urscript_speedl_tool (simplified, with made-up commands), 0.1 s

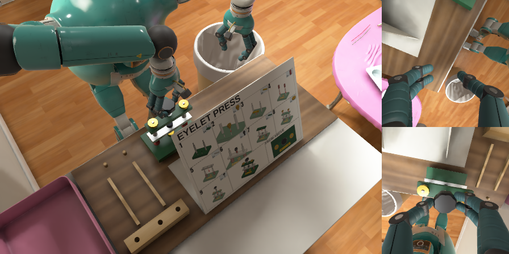R -61 693 477, 1 100 0, -63 0 -77, 39, tips 0 -30 146, 12 25 146, -12 27 146. L 138 686 680, 0 100 0, -86 0 52, 46, tips 0 32 145, 12 -31 146, -12 -31 146. Base. Camera 900, 0 86 51, 100 -1 0

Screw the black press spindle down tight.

right: speedl(in_tool([-0.004, -0.004, -0.004, -0.01, -0.02, -1.11]), a=5)
right: rq_move(204)
right: set_thumb([0.000, -0.045, 0.010])
right: set_index([0.000, 0.026, 0.005])
right: set_middle([0.000, 0.040, 0.005])
left: speedl(in_tool([0.000, 0.000, 0.000, 0.00, 0.00, 0.00]), a=5)
left: rq_move(162)
left: set_thumb([0.000, 0.000, 0.000])
left: set_index([0.000, 0.000, 0.000])
left: set_middle([0.000, 0.000, 0.000])
set_base([0.000, 0.000, 0.00])
